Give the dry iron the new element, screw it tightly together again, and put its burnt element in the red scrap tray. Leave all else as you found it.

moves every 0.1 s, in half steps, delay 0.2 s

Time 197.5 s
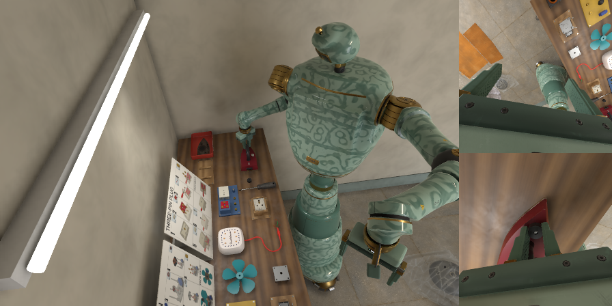C543 R494785564500600500594500534023e563713572 L567682329500600499425501566110e625639371

R498500499501614503500
R498500499501614503500e502534430
R498500499501606503500
R498500499499566502500
R498500499499518502511
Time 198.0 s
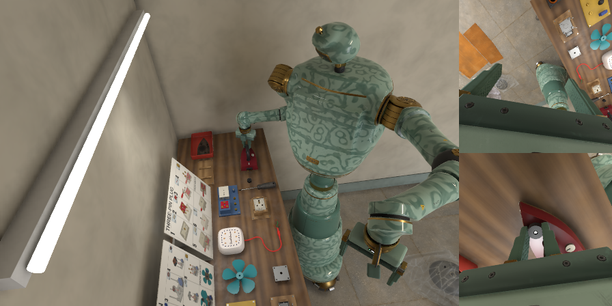C543 R494785564501600500583499445023e564722555 L567682329500600499425501566110e625639371

R498500499499458502500
R499500502500412500500e505478549
R499500502500392500500
R500498500498388499500e498468563
R502498501498386499500
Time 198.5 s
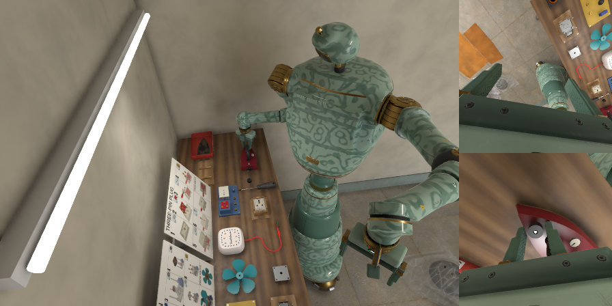C543 R493785564500600501594500465034e564719562 L567682329500600499425501566110e625639371

R502500501500386500500e491464559
R500500500501386498500
R500498500499396497500e482466549
R500498500498434499500
R500500500497484501479
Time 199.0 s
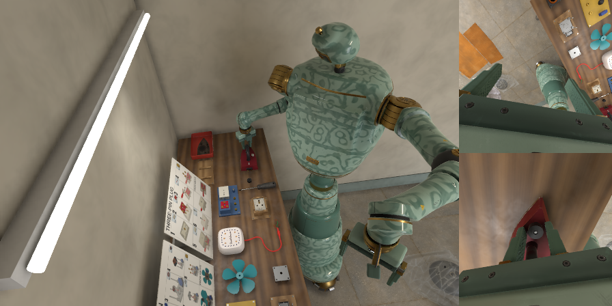C543 R494785564500600501577499563034e561709578 L567682329500600499425501566110e625639371

R500500500499544502500
R500500500500590500500e514532456
R500500500500610500500
R500500500501612503500e514538439
R500500500501612503500
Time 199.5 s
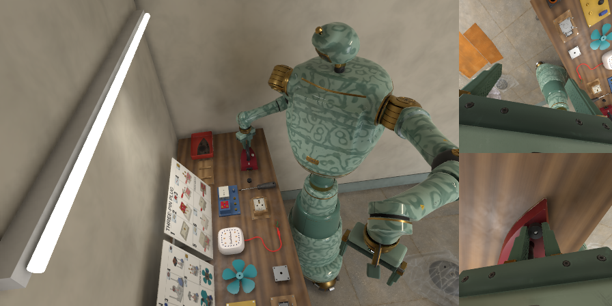C543 R494785564500600500590500543023e563713572 L567682329500600499425501566110e625639371

R498500499499614502500e505536434
R498500499499616502500
R498500499501608503500
R498500499501568503500e497520456
R498500499499516502511
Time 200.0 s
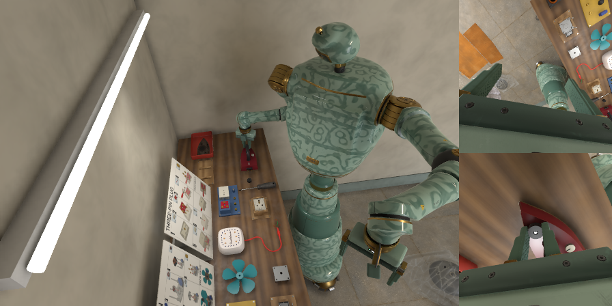C543 R494785564501600500583499444023e564722556 L567682329500600499425501566110e625639371

R498500499499458502500
R499500502500412500500
R499498502500390500500e501468562
R500498500500388500500
R500500500500388500500e493466559
